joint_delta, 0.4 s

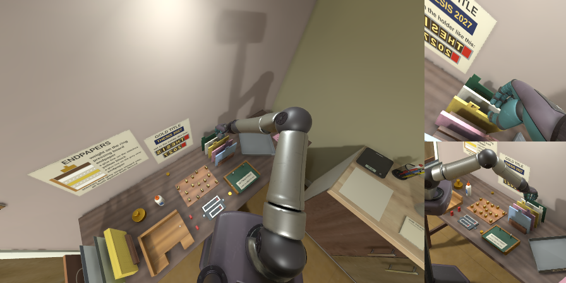R joints 0 64 27 79 27 8 -71, 643 265 219, 5 7 -100, 64 76 8, 14, tips 15 32 124, 21 61 125, 4 61 126, -12 62 122, -28 64 109. Torso joints 896. Base. Camera 17 172 974, 60 14 -79, 22 -97 0

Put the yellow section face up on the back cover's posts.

R507548514475487485483501t500500501i500500500m500500500r500500500 B500500500
